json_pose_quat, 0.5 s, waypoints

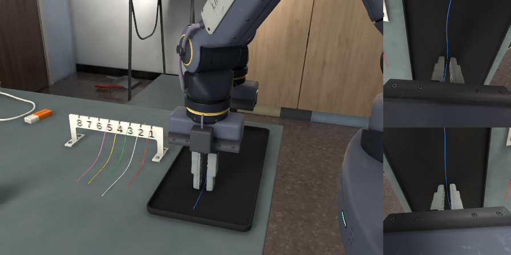R 407 -96 866, 0 0 -100, 100 -4 0, 11. L 406 77 866, 0 0 -100, -100 -4 0, 11. Base. Camera 287 592 1215, 24 -87 -43, -96 -28 2
{"right": {"position": [0.407, -0.096, 0.866], "rotation": [0.000, -0.720, -0.694, 0.000], "gripper": 0.011}, "left": {"position": [0.406, 0.077, 0.866], "rotation": [0.001, 0.721, -0.693, 0.001], "gripper": 0.011}, "base": [0.000, 0.000, 0.000]}

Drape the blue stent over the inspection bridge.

{"right": {"rotation": [0.000, -0.723, -0.691, 0.000], "gripper": 0.006}, "left": {"gripper": 0.006}}
